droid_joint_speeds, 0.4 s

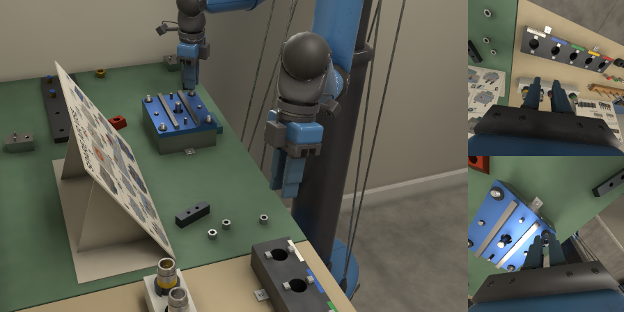R joints -21 -29 129 0 -100 -116, 244 -153 965, 0 0 -100, -69 -73 0, 16. L joints 43 4 125 0 -114 -43, 366 483 1103, 20 18 -96, -2 98 18, 24. Torso joints 841. Base. Camera 829 1117 1711, -41 -71 -58, -88 47 4

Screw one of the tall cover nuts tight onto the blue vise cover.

[0.01, 0.01, -0.06, 0.00, 0.06, -0.01, 0.92, -0.01, 0.00, -0.01, 0.00, 0.00, 0.00, 0.74, 0.000, 0.000, 0.000, 0.000]
